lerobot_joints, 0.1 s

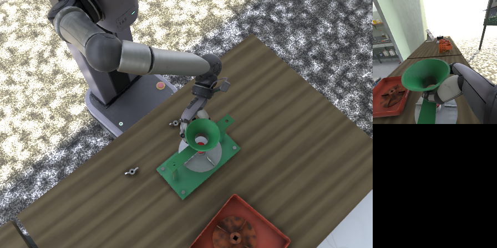R joints 123 15 47 95 74 100 21, 577 -156 195, 76 -32 -56, -39 -92 0, 38, tips 13 15 104, 20 66 105, 5 66 105, -8 36 47. Torso joints 714. Base. Camera 771 -437 1139, -25 28 -93, 74 67 0
{"j1.pos": 122.9, "j2.pos": 15.0, "j3.pos": 46.6, "j4.pos": 94.5, "j5.pos": 74.2, "j6.pos": 100.4, "j7.pos": 20.5, "grip.pos": 48, "thumb_x.pos": 12.7, "thumb_y.pos": 14.8, "thumb_z.pos": 104.4, "index_x.pos": 19.5, "index_y.pos": 65.7, "index_z.pos": 105.1, "middle_x.pos": 5.3, "middle_y.pos": 66.1, "middle_z.pos": 104.8, "ring_x.pos": -8.2, "ring_y.pos": 35.7, "ring_z.pos": 46.7, "t1.pos": 714.1, "forward.pos": 0.0, "left.pos": 0.0, "turn_left.pos": 0.0}

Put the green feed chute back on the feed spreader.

{"j1.pos": 121.9, "j2.pos": 15.3, "j3.pos": 46.2, "j4.pos": 95.7, "j5.pos": 72.9, "j6.pos": 99.5, "j7.pos": 23.4, "grip.pos": 29, "thumb_x.pos": 15.9, "thumb_y.pos": 39.9, "thumb_z.pos": 97.3, "index_x.pos": 18.6, "index_y.pos": 53.1, "index_z.pos": 103.1, "middle_x.pos": 5.0, "middle_y.pos": 53.5, "middle_z.pos": 101.7, "ring_x.pos": -8.2, "ring_y.pos": 35.7, "ring_z.pos": 46.7, "t1.pos": 714.2, "forward.pos": 0.0, "left.pos": 0.1, "turn_left.pos": 0.0}
